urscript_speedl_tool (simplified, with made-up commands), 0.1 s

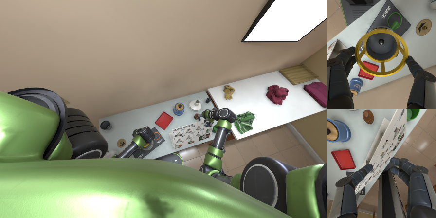R 306 799 283, 0 100 0, 79 0 -61, 39, tips 0 -29 145, 12 28 147, -12 28 147. L -164 862 168, 0 100 -1, -95 0 32, 110, tips 0 64 146, 12 -63 147, -12 -63 147. Base. Camera 1116, 0 90 44, 100 0 0

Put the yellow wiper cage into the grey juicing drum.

right: speedl(in_tool([0.000, 0.000, 0.000, 0.00, 0.00, 0.00]), a=5)
right: rq_move(175)
right: set_thumb([0.000, 0.000, 0.000])
right: set_index([0.000, 0.000, 0.000])
right: set_middle([0.000, 0.000, 0.000])
left: speedl(in_tool([0.004, -0.003, 0.048, 0.00, 0.00, 0.00]), a=5)
left: rq_move(62)
left: set_thumb([0.000, 0.000, 0.000])
left: set_index([0.000, 0.000, 0.000])
left: set_middle([0.000, 0.000, 0.000])
set_base([0.000, 0.000, 0.00])
